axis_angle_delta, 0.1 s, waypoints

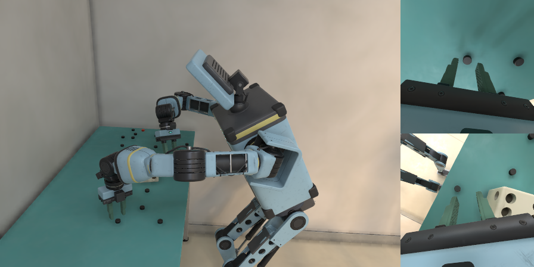R 389 -111 109, -13 44 -89, 86 50 12, 36. L 607 215 40, -1 0 -100, -87 -50 1, 36. Base. Camera 477 1219 786, -15 -91 -39, -99 14 5

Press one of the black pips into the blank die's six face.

right position: -3.3 1.5 -4.6; rotation: -0.80 -0.36 0.48 21.9
left position: 0.0 0.0 0.0; rotation: 0.40 -0.91 0.10 0.3
base: 0.0 0.0 0.0
